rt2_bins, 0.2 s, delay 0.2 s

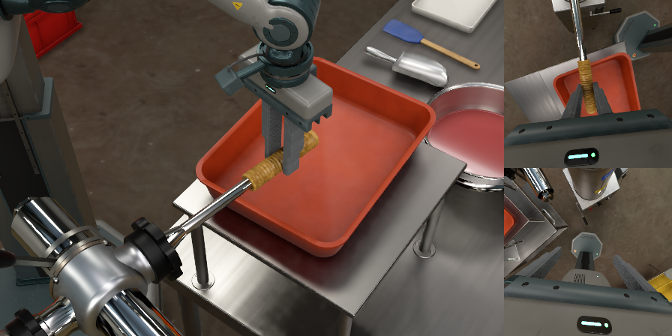R 361 30 367, 0 0 -100, 0 -100 0, 128. L 454 569 152, 0 -1 -100, -80 -60 1, 26. Camera 1138 466 944, -65 6 -76, 11 99 -2

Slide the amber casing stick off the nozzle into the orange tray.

0 128 128 128 128 128 128 0 124 134 128 128 128 128 209
